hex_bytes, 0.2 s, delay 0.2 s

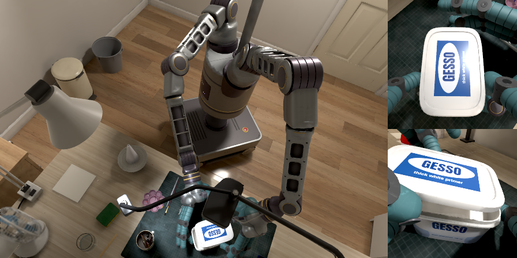R 158 1228 168, 28 31 -91, -93 -14 -34, 122, tips 0 -77 232, 37 125 232, 0 74 234, -37 126 232. L 213 1157 172, -60 79 -16, -26 0 97, 100, tips 0 65 232, 37 -125 232, 0 -63 234, -37 -125 232. Camera 2017, 7 86 50, 100 -8 0

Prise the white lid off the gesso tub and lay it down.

8017FC8018018008004B980074480D8008D379780089F7F68008CA78D76885D7717F07D080693C800800800800800800800800800800800800
